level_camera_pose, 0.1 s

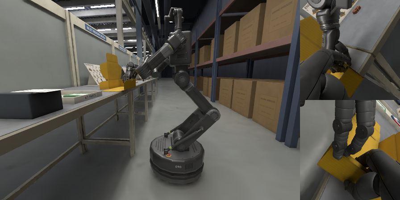R -218 94 1398, -2 100 0, -16 -1 -99, 4, tips 16 44 121, 22 62 125, 4 64 123, -13 63 121, -27 63 109. L -112 38 1353, -15 98 11, 78 19 -60, 96, tips 15 13 122, 21 -107 123, 4 -109 123, -13 -108 121, -28 -106 101. Base. Camera 938, 0 18 98, 100 2 0
R445524599498600500484499401004t500500500i500500500m500500500r500500500l500500500 L472510588485598511578519440096t500500500i500500500m500500500r500500500l500500500 B500500500

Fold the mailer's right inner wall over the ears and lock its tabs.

R446527599500600501485501401000t500501500i500499500m500498500r501498499 L472513588489599508579514440096t500501500m500504503
